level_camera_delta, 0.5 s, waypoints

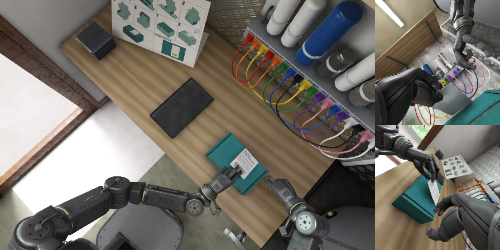R 312 920 -28, 10 99 13, -54 -5 84, 36, tips 12 15 104, 20 63 105, 5 64 105, -8 34 56, -18 33 50. L 188 931 36, 70 37 61, -28 93 -24, 0, tips 11 -37 103, 21 -44 104, 3 -45 104, -9 -36 47, -19 -35 43. Base. Camera 1059, 0 98 22, 100 0 0

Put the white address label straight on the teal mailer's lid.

R500500500500500500501t500500500i500500500m500500500r500500499l500500500 L490526491500500500500t501484493i497510495m501510494r500500500l500500500 B500500500
